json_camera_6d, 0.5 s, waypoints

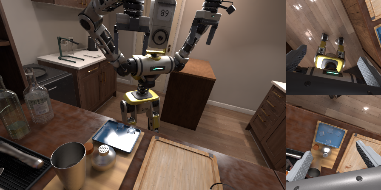R -47 -165 518, -11 87 48, 97 -1 24, 94. L 272 -253 643, -11 87 48, -87 15 -47, 110. Base. Camera 1465, 11 -87 -48
{"right": {"position": [-0.047, -0.165, 0.518], "rotation": [-0.214, -0.497, 0.841, 0.970, -0.009, 0.241], "gripper": 0.094}, "left": {"position": [0.272, -0.253, 0.643], "rotation": [0.475, 0.475, -0.741, -0.873, 0.147, -0.466], "gripper": 0.110}, "base": [0.000, 0.000, 0.000]}

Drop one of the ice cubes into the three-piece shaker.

{"right": {"position": [-0.056, -0.112, 0.546], "rotation": [0.586, -0.330, 0.740, 0.802, 0.364, -0.473], "gripper": 0.060}, "left": {"position": [0.272, -0.253, 0.643], "rotation": [0.475, 0.474, -0.741, -0.873, 0.147, -0.466], "gripper": 0.110}, "base": [0.000, 0.000, 0.000]}
